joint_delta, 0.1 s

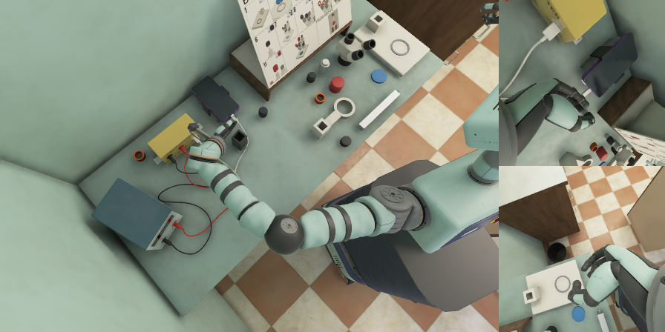R joints 140 93 -82 116 -120 121 -36, 529 -275 262, 72 35 -60, -27 -66 -70, 12, tips 14 22 91, 14 56 91, 5 37 62. L joints 76 109 -74 74 -37 75 -122, 570 500 110, 51 -86 -5, -16 -16 98, 16, tips 13 -25 104, 18 -54 105, 4 -54 105. Torso joints 91. Base. Camera 209 615 940, 24 -12 -96, -40 -91 1

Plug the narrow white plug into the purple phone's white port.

R500500500500500500500501t500500500i500500500m500500500 L515507519494470527521499t500500500i500500500m500500500 B500500500
